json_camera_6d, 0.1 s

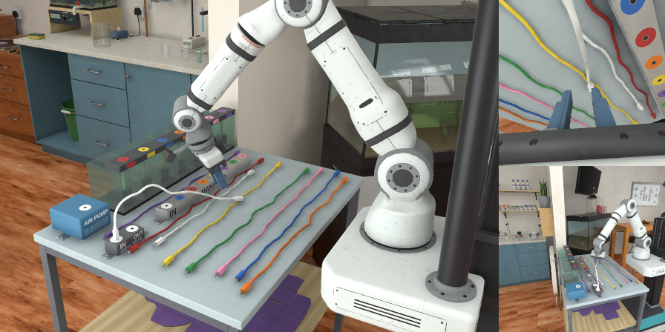R -78 39 1296, 30 73 62, -48 -45 76, 26. Camera 671, 2 -91 -42
{"arm": {"position": [-0.078, 0.039, 1.296], "rotation": [-0.826, 0.520, -0.218, -0.480, -0.446, 0.756], "gripper": 0.026}}

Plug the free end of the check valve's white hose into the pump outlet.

{"arm": {"position": [-0.058, 0.049, 1.331], "rotation": [-0.735, 0.630, -0.251, -0.570, -0.374, 0.732], "gripper": 0.026}}
